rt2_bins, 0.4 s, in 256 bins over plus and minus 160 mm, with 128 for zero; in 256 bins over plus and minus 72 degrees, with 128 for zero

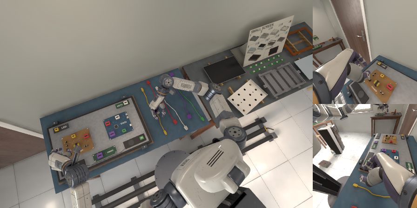R 413 -48 193, -65 13 -75, 20 98 0, 8, tips 16 30 123, 16 63 124, 6 43 73, -10 40 66, -22 39 59. L 555 464 292, 51 -14 -85, -63 -73 -26, 8, tips 16 -30 123, 16 -63 124, 6 -43 73, -10 -40 65, -22 -39 59. Base. Camera 225 187 1166, 26 -26 -93, -63 -78 4

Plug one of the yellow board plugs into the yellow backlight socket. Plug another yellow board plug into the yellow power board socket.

0 120 128 110 128 128 128 217 127 123 130 127 134 130 128 128 129 128 128 129 128 128 128 157 82 76 141 143 91 217 127 133 130 127 122 130 128 128 129 128 128 129 128 128 128 128 128 128
